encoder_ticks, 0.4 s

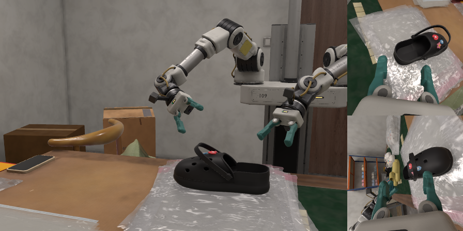R joints 10 63 -30 75 -75 -74 -64, 630 -303 192, 68 60 -43, 2 -59 -81, 72. L joints 18 75 59 81 -113 20 -125, 642 -64 152, 63 -44 -64, -57 -82 0, 72. Torso joints 656. Camera 1569 -73 376, -94 -28 -18, -29 96 0
2160,2764,1711,2904,1194,1205,1324,72,2250,2903,2717,2966,758,2278,629,72,656

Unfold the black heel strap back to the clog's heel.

2156,2750,1706,2910,1189,1202,1333,72,2253,2892,2723,2969,784,2281,610,72,623
